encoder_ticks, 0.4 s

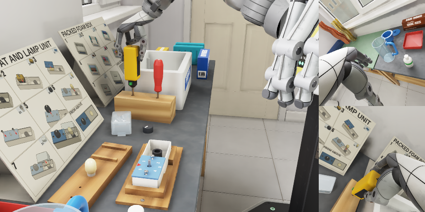R joints 105 105 -98 130 -109 87 -83, 446 -435 200, 0 0 -100, 62 -78 -1, 36, tips 14 23 134, 25 75 136, 6 75 135, -11 45 63. L joints 63 53 -18 120 63 -115 55, 619 268 339, 0 0 -100, -100 0 0, 104, tips 9 10 133, 25 -112 135, 6 -113 135, -11 -113 131. Torso joints 581. Base. Camera 947 449 443, -52 -76 -38, -82 57 0
3244,3244,929,3527,804,3035,1103,36,14,23,134,25,75,136,6,75,135,-11,45,63,2760,2657,1844,3415,2759,736,2671,104,9,10,133,25,-112,135,6,-113,135,-11,-113,131,581,0,0,2048

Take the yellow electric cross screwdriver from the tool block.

3296,3254,996,3489,878,3110,1032,21,17,55,125,23,58,131,6,60,130,-11,46,60,2759,2657,1844,3415,2759,736,2670,104,9,10,133,25,-112,135,6,-113,135,-11,-113,131,581,0,0,2048
